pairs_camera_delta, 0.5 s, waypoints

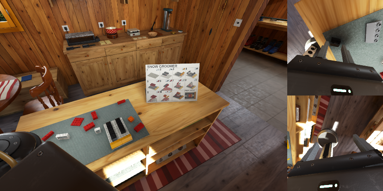R 462 139 306, 0 74 67, 88 31 -35, 110. L -541 392 522, 0 74 67, 12 -66 74, 41. Base. Head 28 42. Camera 689, 0 -74 -67

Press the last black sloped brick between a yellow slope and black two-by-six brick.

R: position x=+0 y=+0 z=+0 | L: position x=+0 y=+17 z=+15 rotation rx=+0.0 ry=+0.4 rz=+0.4 | base forward=+0 left=+0 turn_left=+0.0 | head pan=-0.1 tilt=+0.0
